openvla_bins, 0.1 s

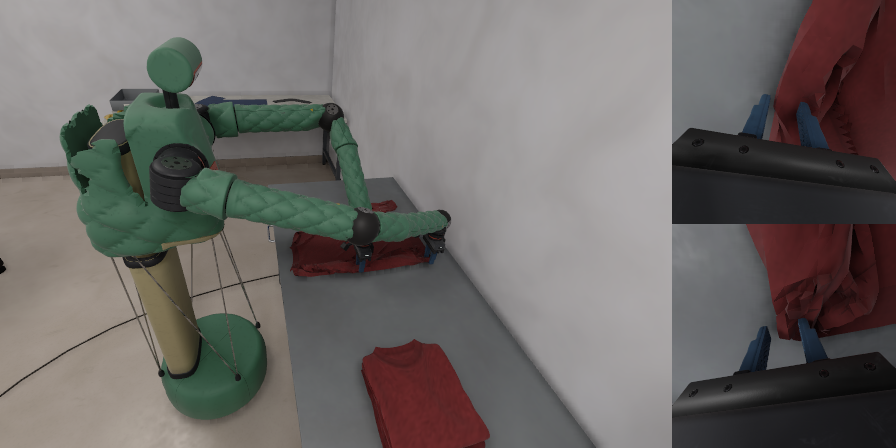R 416 152 1514, -5 81 59, -21 -58 78, 38. L 102 178 1438, -5 81 59, -22 -58 78, 36. Base. Camera 1814, 5 -81 -58

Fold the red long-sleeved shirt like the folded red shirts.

128 127 129 128 128 128 53 127 127 129 128 128 128 49 128 128 128
